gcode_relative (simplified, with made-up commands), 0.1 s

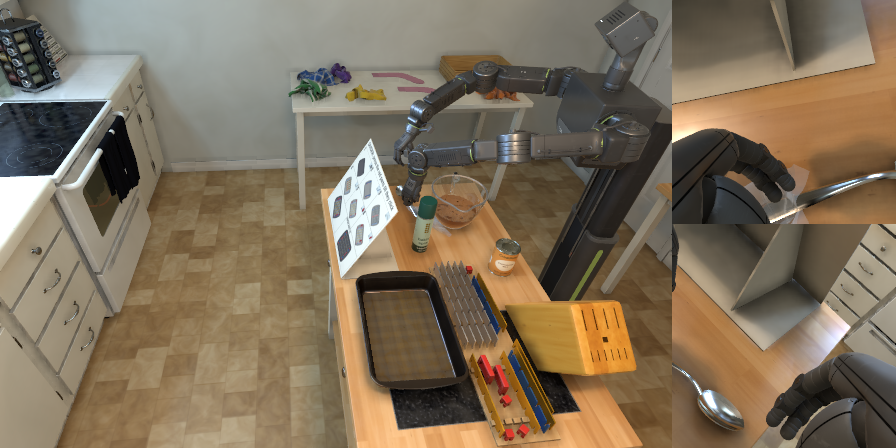R 642 -110 1027, -26 5 -96, 90 38 -22, 21, tips 13 22 105, 20 56 105, 5 56 105, -8 34 55, -18 33 50. L 612 55 983, -42 -48 -77, -58 -51 64, 41, tips 13 -14 104, 20 -67 105, 5 -68 105, -9 -34 55, -18 -33 50. Base. Camera 827 1337 1894, 4 -76 -64, -100 -8 3

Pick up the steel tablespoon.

T1 G91 G1 X0.5 Y19.1 Z-11.6 A-1.4 B-0.5 C0.3 S21.1
T2 G91 G1 X-0.1 Y0.3 Z0.0 A0.0 B0.0 C0.0 S33.6
